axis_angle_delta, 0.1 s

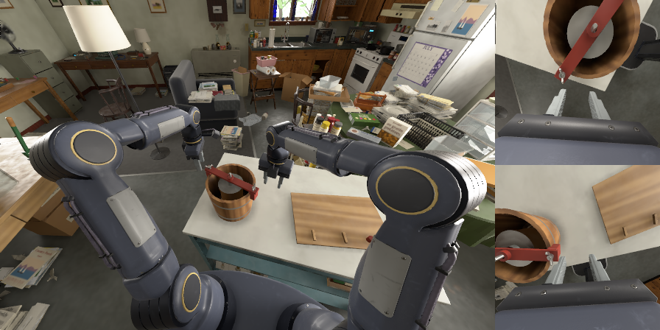R 465 19 289, 1 0 -100, -17 -99 0, 44. L 491 333 295, 0 0 -100, -97 -25 0, 44. Base. Camera 52 20 792, 68 16 -71, 23 -97 0

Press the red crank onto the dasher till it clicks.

right position: -0.1 -4.2 -0.8; rotation: 0.00 0.01 1.00 9.0
left position: -3.2 0.8 0.5; rotation: 0.00 0.01 1.00 8.5
base: 0.0 0.0 0.0
